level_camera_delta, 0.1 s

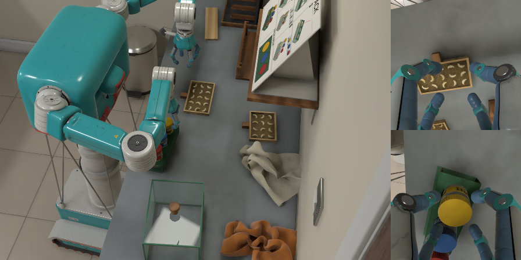R -99 1325 1159, 0 100 0, 72 1 -69, 58, tips 0 -35 123, 35 0 123, 0 36 123, -36 0 123. L -35 1268 1421, -1 100 0, -42 0 91, 52, tips 0 33 123, 33 0 123, 0 -33 123, -33 0 123. Base. Camera 1419, 0 76 64, 100 0 0

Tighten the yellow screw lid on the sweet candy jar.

R500504500500500500499t500500500i500500500m500500500r500500500 L500500500500500500501t500499500i500500500m500501500r500500500 B500500500
